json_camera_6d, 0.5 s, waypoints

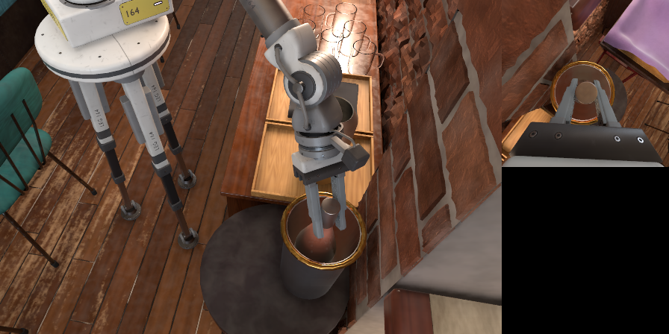R 128 96 594, 18 89 43, -93 30 -22, 30. Camera 1580, 1 -58 -82
{"arm": {"position": [0.128, 0.096, 0.594], "rotation": [0.322, 0.355, -0.878, -0.929, 0.298, -0.220], "gripper": 0.030}}

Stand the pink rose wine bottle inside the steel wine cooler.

{"arm": {"position": [0.127, 0.096, 0.595], "rotation": [0.314, 0.354, -0.881, -0.932, 0.289, -0.216], "gripper": 0.050}}
